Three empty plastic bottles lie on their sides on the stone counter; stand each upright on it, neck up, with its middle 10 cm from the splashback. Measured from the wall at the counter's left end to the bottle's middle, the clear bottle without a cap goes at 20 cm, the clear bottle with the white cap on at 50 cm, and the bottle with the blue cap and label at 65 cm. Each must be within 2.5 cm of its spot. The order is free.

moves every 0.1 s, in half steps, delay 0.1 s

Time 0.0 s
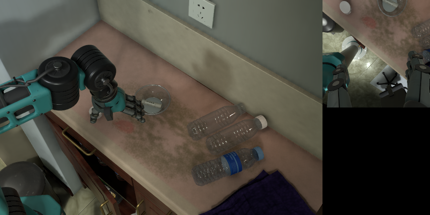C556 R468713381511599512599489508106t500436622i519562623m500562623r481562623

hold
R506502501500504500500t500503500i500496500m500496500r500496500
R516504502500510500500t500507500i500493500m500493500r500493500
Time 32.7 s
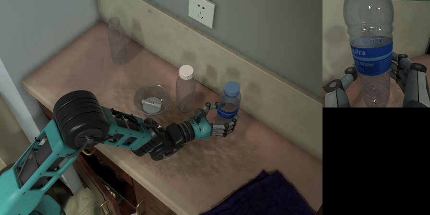C556 R545745402590504544544499410050t500464622i519529623m500528623r481528623

R500508500
R500508500
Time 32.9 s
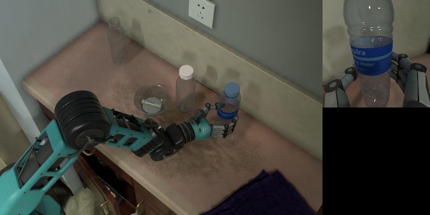C556 R545746402590504544544499410050t500464622i519529623m500528623r481528623

R500506500
R500506500
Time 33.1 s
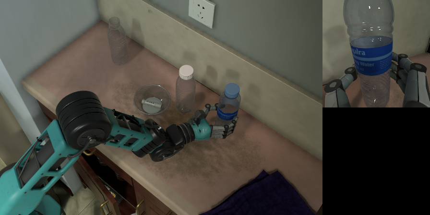C556 R545747402590504544544499410050t500464622i519529623m500528623r481528623

R500506500
R500504500
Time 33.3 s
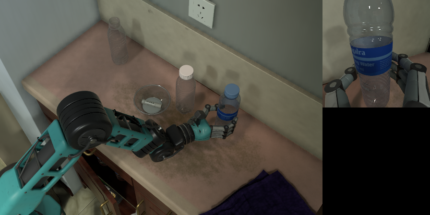C556 R545748402590504544544499410050t500464622i519529623m500528623r481528623

R500504500
R500506500
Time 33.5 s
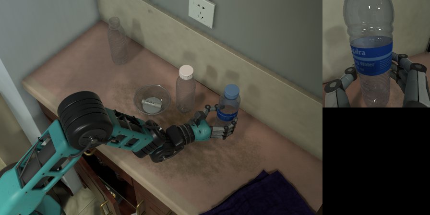C556 R545748402590503544544499410050t500464622i519529623m500528623r481528623

R500500500
hold
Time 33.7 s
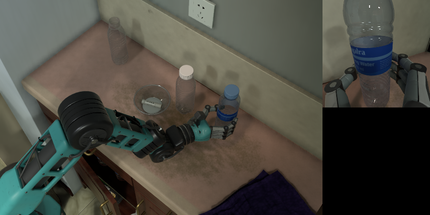C556 R545748402590503544544499410049t500464622i519529623m500528623r481528623

hold
hold
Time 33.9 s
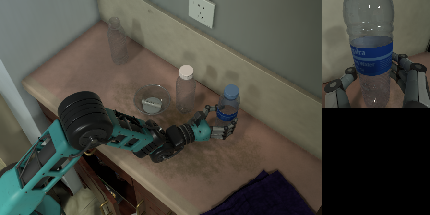C556 R545748402590504544544499410049t500464622i519529623m500528623r481528623

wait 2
Rm500498500r500497500
R500500500500498500500t500503500i500499500m500499500r500499500
Rt500499500i500501500m500500499r500501500
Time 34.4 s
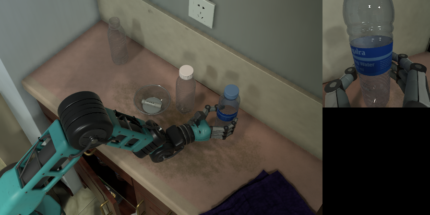C556 R545748402590504544544499410050t500464622i519529623m500528623r481529623

R500500500500498500500m500501500
R500498500t500499500i500501500
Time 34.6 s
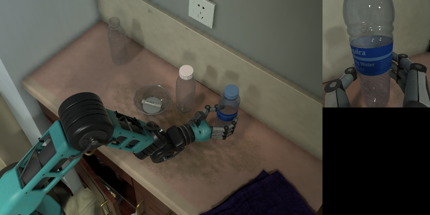C556 R545748402590504544544499410051t500463622i519530623m500529623r481529623

Rt500499500i500501500m500501500r500501500
Rt500498500i500502500m500502500r500502500
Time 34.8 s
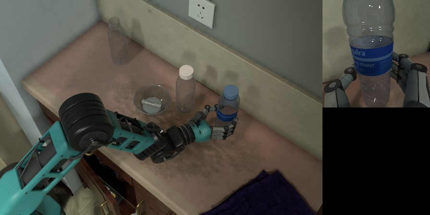C556 R545748402589504545545499411053t500462622i519530623m500530623r481530623

R494500497498500504500t500494500i500506500m500506500r500506500
R487496493495500511500t500490500i500511500m500511500r500511500
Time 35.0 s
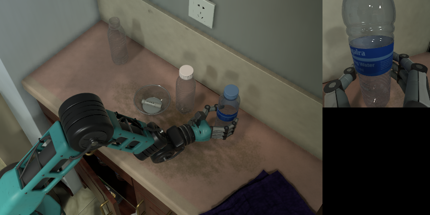C556 R545748402589504545545499411055t500461622i519531623m500531623r481531623

R475490488492500519500t500489500i500513500m500513500r500513500
R462484484488502525500t500493500m500510500r500510500
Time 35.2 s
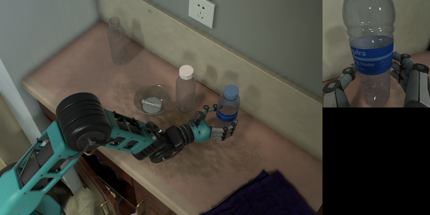C556 R543747401589509545545500411066t500456622i519538623m500537623r481537623

R452474479487502529500t500498500m500506500
R449466475485502530500t500501500
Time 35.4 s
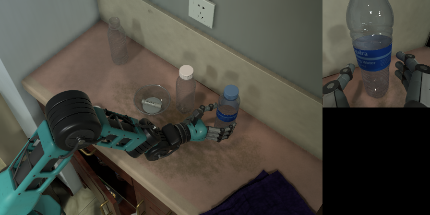C556 R538746399588520543544500410077t500451622i519544623m500543623r481544623

R451458475487502529500
R454454478487500529500t500501500i500501500
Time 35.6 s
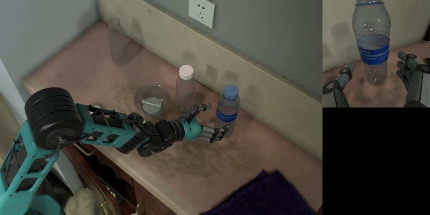C556 R533742396585532542544500410077t500452622i519545623m500545623r481545623

R458452482485500530500
R462452484485502530500
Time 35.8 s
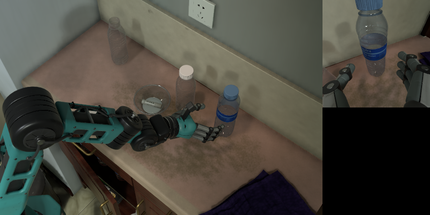C556 R528737393581543540544500410077t500453622i519545623m500545623r481545623

R473462487490502523500
R483476492493500515500
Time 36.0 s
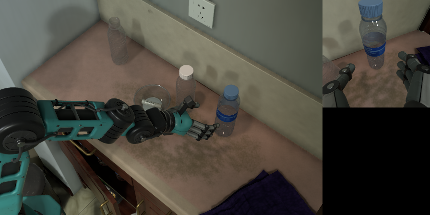C556 R524732392577552537543500410077t500453622i519545623m500545623r481545623

R494490497495500509500
hold
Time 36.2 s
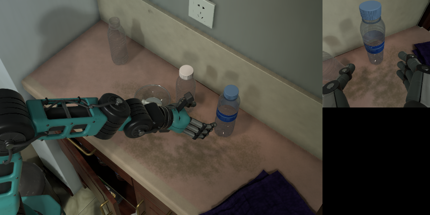C556 R522730391574556536543500410077t500453622i519545623m500545623r481545623

R500500500
hold
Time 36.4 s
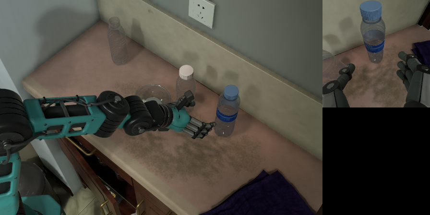C556 R522730391574557535543499410077t500453622i519545623m500545623r481545623

hold
hold
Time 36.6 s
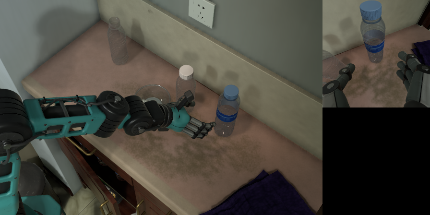C556 R522730391574557535543499410077t500453622i519545623m500545623r481545623

hold
hold
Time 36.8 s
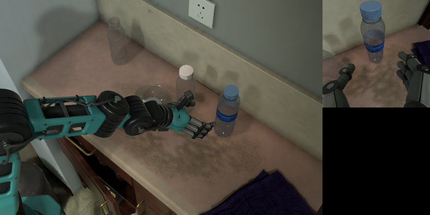C556 R522730391574557535543499410077t500453622i519545623m500545623r481545623

hold
hold
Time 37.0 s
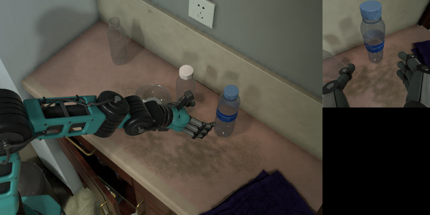C556 R522730391574557535543499410077t500453622i519545623m500545623r481545623

hold
hold
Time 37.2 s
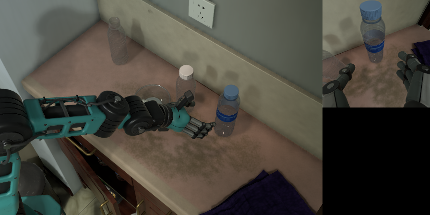C556 R522730391574557535543499410077t500453622i519545623m500545623r481545623

done
